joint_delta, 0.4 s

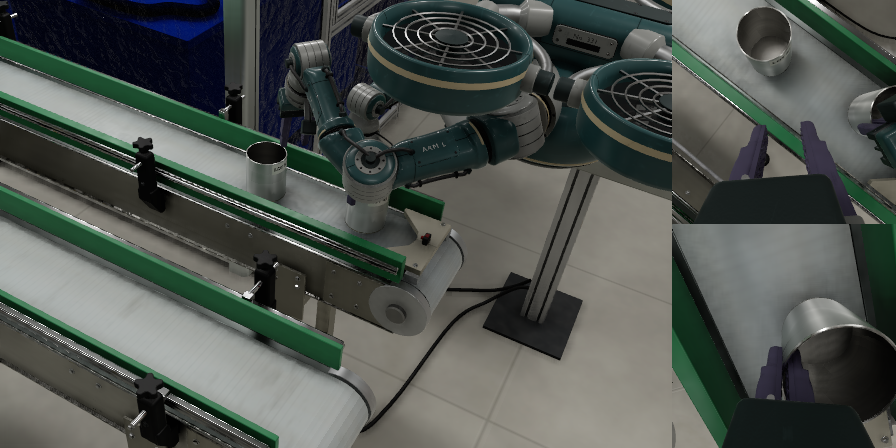R joints 70 -20 -89 52 -110 85 -84, 312 112 87, 0 1 -100, -39 -92 -1, 3. L joints 65 49 -46 97 79 -94 -7, 414 195 238, 25 -28 -93, -73 -68 0, 29. Torso joints 525. Camera -155 1210 1006, 32 -70 -64, -88 -47 8

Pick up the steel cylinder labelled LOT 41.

R492495495485500495492521 L499500500502500501501500
